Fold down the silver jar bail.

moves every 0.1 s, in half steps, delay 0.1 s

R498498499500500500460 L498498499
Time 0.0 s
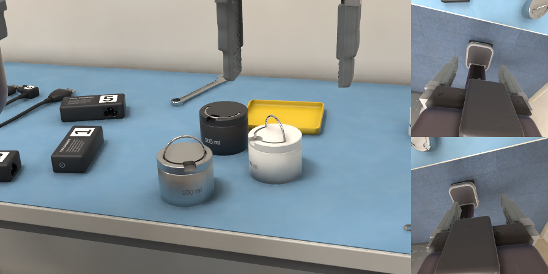C526 R516557395500600500595500470094e491445361 L430552425500600500596500471094e406436395

R491504513500496500460
R480514534500488500460
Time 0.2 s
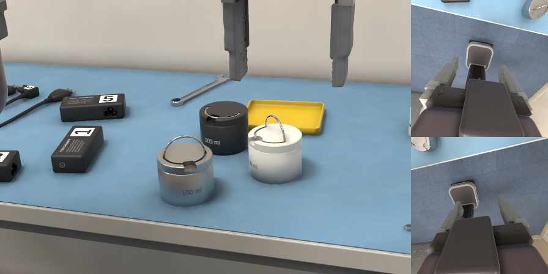C526 R516557396500600500595500470068e491445361 L430552425500600500596500471094e406436395

R468524560500482500460
R458532578500480500460
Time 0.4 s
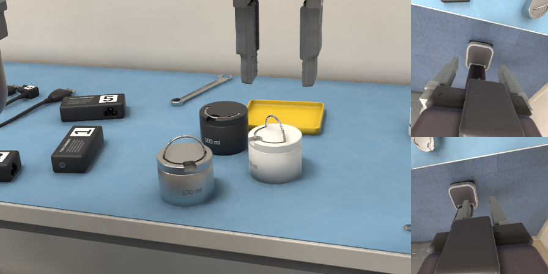C526 R514559400500600500597500475031e490447364 L430552425500600500596500471094e406436395

R454536587501480498484
R453538589503482499500
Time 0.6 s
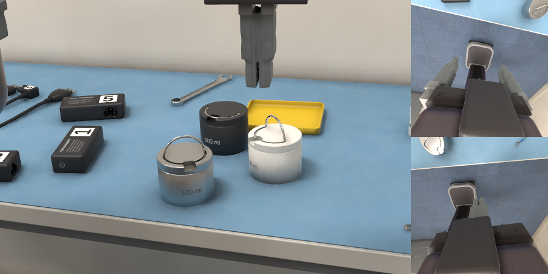C526 R509563409500600499598500483000e489451370 L430552425500600500596500471094e406437395

R453538586502482501500
R454540585502480501500
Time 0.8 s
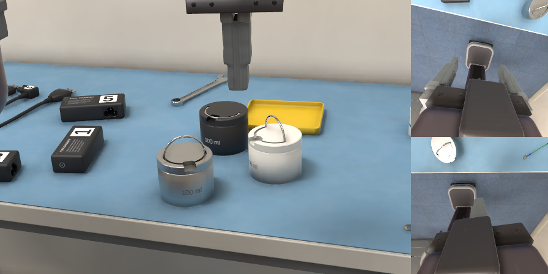C526 R504568419500600499599500489000e487456376 L430552425500600500596500471094e406436395

R454542587503480499500
R454544587503482499500
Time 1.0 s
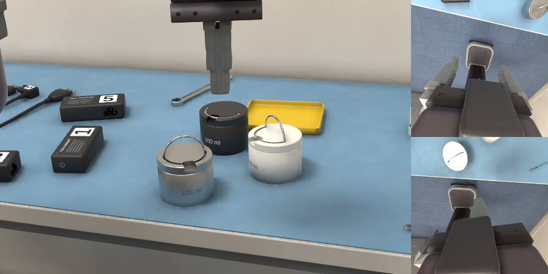C526 R499572428500600499600500497000e484462382 L430552425500600500596500471094e406436394

R455546586503482499500
R457548584503480499500
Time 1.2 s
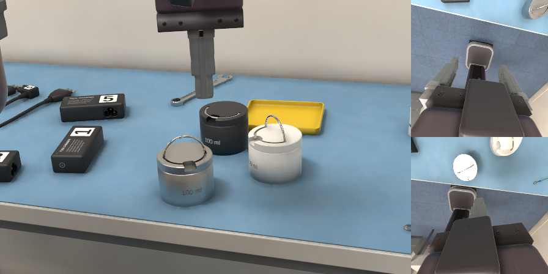C526 R495577437500600499600500503000e482470388 L430552425500600500596500471094e406436394

R461546573503480499500
R468542560504480501500
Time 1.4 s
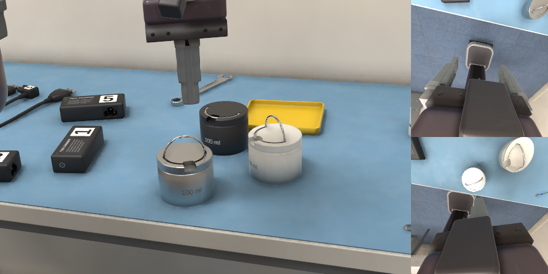C526 R490582446500600499599500510000e479478393 L430552425500600500596500471094e406436394

R476532544504484501500
R486522529503488499500
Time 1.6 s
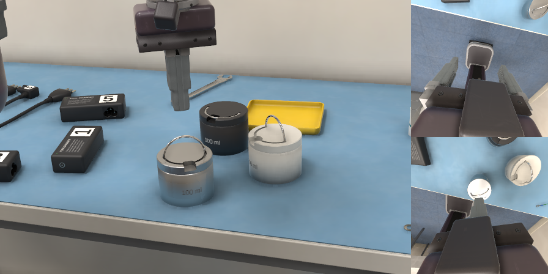C526 R487587452500600499598500517000e477487396 L430552425500600500596500471094e406436394

R492512516e497524512
R496506507502496501500e501506510
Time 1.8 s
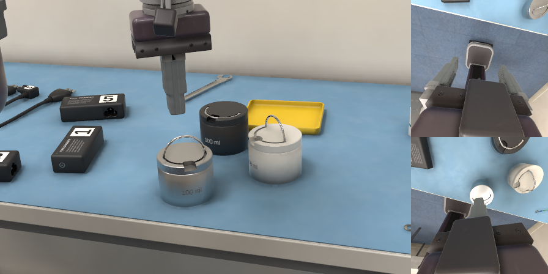C526 R486589454500600499598500521000e476492398 L430552425500600500596500471094e406436394

R498502503
hold
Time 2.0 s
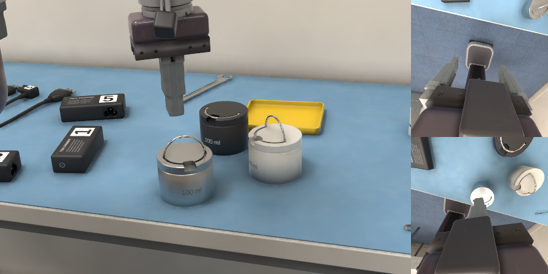C526 R485590455500600499598500522000e476492399 L430552425500600500596500471094e406436394

hold
hold
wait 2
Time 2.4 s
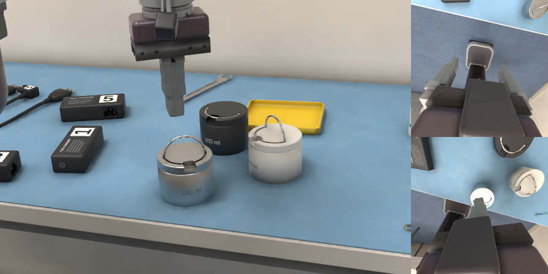C526 R485590455500600500598500522000e476493399 L430552425500600500596500471094e406436394

R498496496
hold
hold
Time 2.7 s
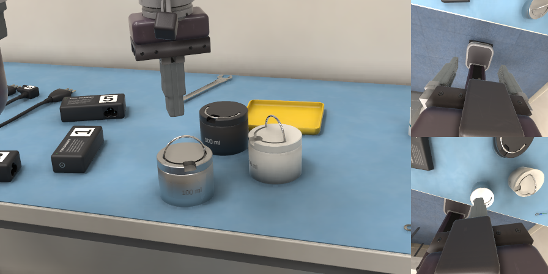C526 R485590455500600500598500522000e476492399 L430552425500600500596500471094e406436394

R499500497
R502514501500498500500
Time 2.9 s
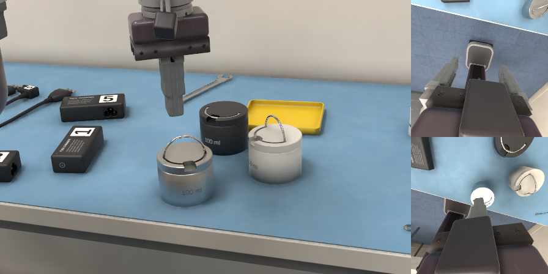C526 R485589455500600500598500522000e476492399 L430552425500600500596500471094e406436394

R505528503501494498500
R503534499e503530507 Le502502504
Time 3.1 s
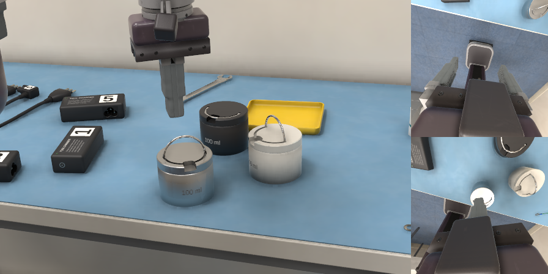C526 R485591455500600500597500522000e476494399 L430552425500600500596500471094e406436394

R503528492
R504518479
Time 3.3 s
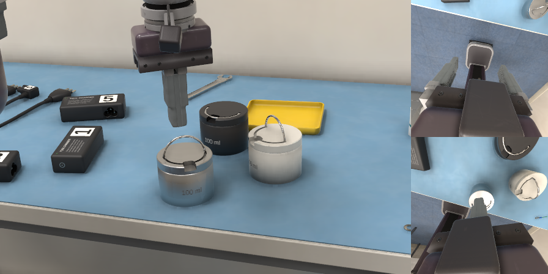C526 R486595456500600500597500524000e476497400 L430552425500600500596500471094e406436394

R507508468
R506502466
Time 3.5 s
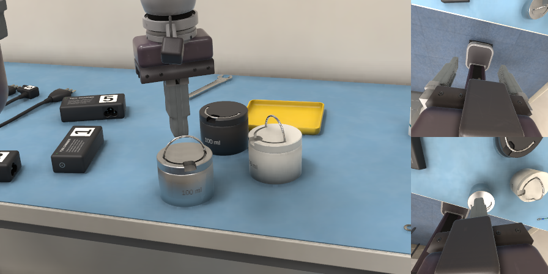C526 R487597454500600500597500524000e477497400 L430552425500600500596500471094e406436395

R505504467
R504508472
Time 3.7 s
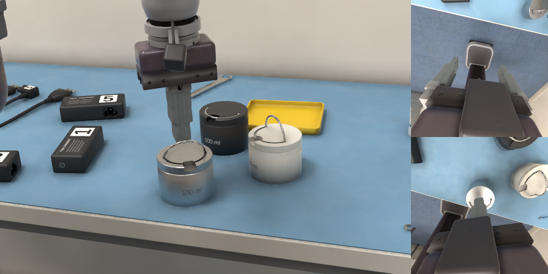C526 R487598451500600500597499524000e477494399 L430552425500600500596500471094e406436395

R505512474
R504514483
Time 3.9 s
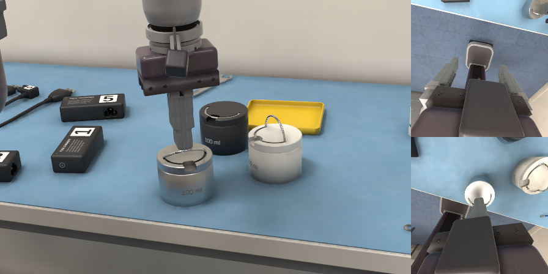C526 R488599448500600500597499524000e478493398 L430552425500600500596500471094e406436395

R502516487
R500516493
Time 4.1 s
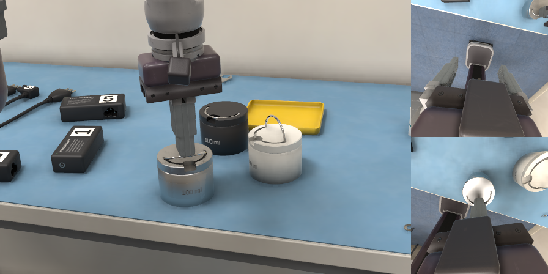C526 R489600446500600500597499524000e478493398 L430552425500600500596500471094e406436395

R498512496
R498506499
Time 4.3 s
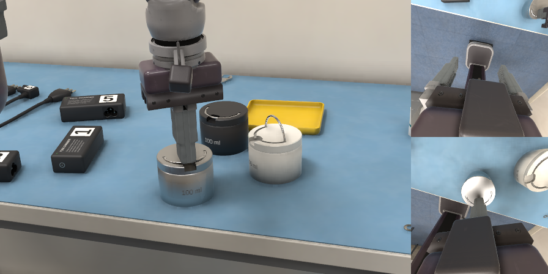C526 R489602445500600500597500524000e478495398 L430552425500600500596500471094e406436395

hold
hold
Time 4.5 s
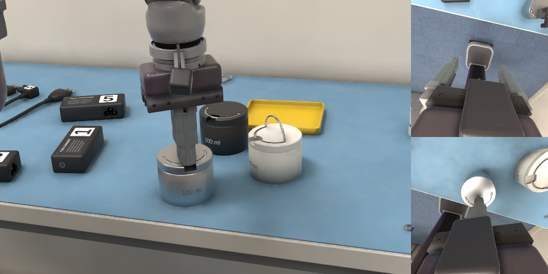C526 R489603445501600500597499524000e478495398 L430552425500600500596500471094e406436395

R498482496
R499454494500500500540
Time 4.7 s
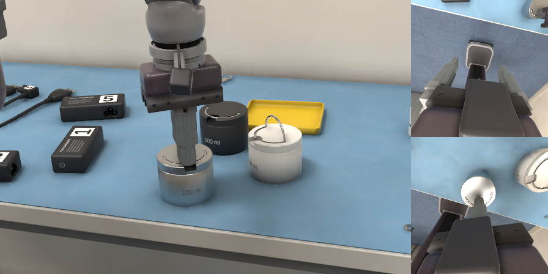C526 R489603445501600500597499524000e479495398 L430552425500600500596500471094e406436395

R498422489500500500540
R494404477500500500540
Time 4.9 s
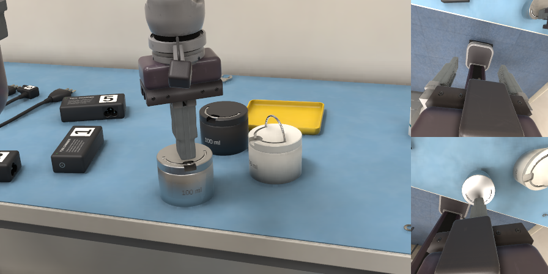C526 R489599445500600500597499524009e478491398 L430552425500600500596500471094e406436395

R490404465500500500540
R488418456497500501540
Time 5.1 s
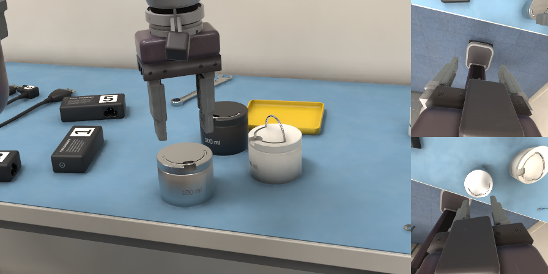C526 R488589443501600501597499524049e478480396 L430552425500600500596500471094e406436395

R490444460497500501516
R492464466
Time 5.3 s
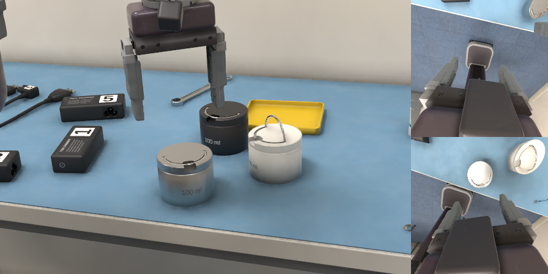C526 R487580438501600501597499524089e478470393 L430552425500600500596500471094e406436395

R494482480
hold
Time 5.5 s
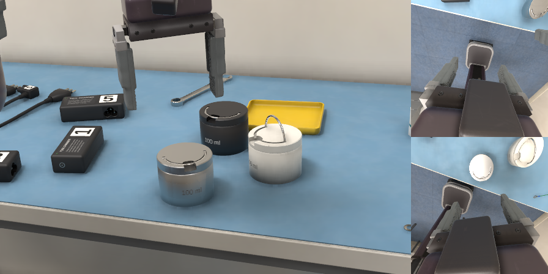C526 R487577435501600501597499524094e477466391 L430552425500600500596500471094e406436395

hold
hold
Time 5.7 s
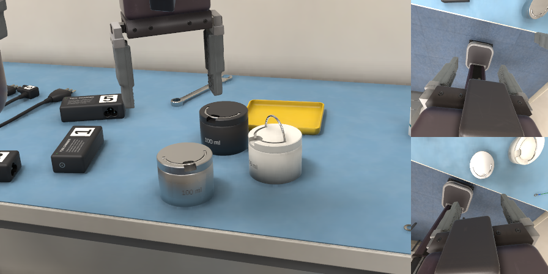C526 R486576434500600500597499524094e477465391 L430552425500600500596500471094e406436395

hold
hold
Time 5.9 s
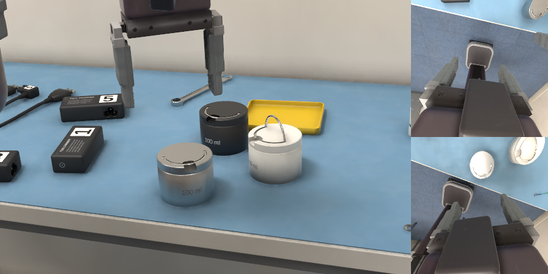C526 R486576434500600500597500524094e477465391 L430552425500600500596500471094e406436395

hold
hold
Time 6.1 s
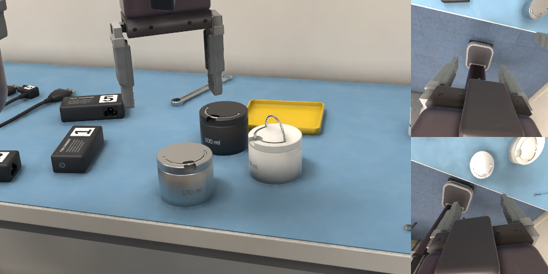C526 R486576434500600500597500524094e477465391 L430552425500600500596500471094e406436395

hold
hold
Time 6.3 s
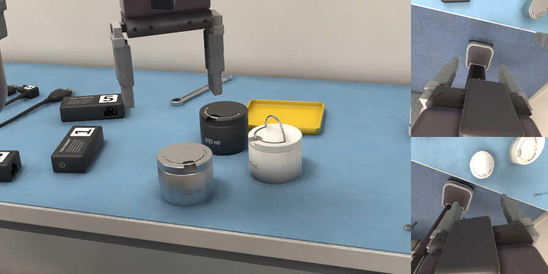C526 R486576434500600500597500524094e477465391 L430552425500600500596500471094e406436395

hold
hold
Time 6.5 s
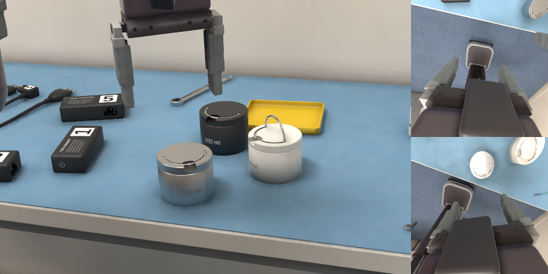C526 R486576434500600500597500524094e477465391 L430552425500600500596500471094e406436395

done
